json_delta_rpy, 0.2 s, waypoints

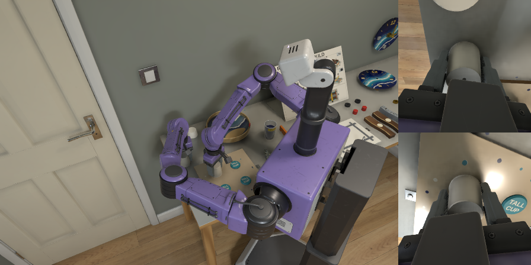R 407 11 856, 0 0 -100, -1 -100 0, 52. L 571 37 847, 0 0 -100, -62 -79 0, 51. Base. Camera -95 627 1842, 49 -53 -69, -79 -61 -10

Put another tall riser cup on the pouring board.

{"right": {"position": {"x": 0.2, "y": -1.0, "z": -0.1}, "grip": 0.72}, "left": {"position": {"x": -0.2, "y": -0.3, "z": -0.1}, "rotation": {"roll": 0.1, "pitch": 0.1, "yaw": 0.0}, "grip": 0.52}}
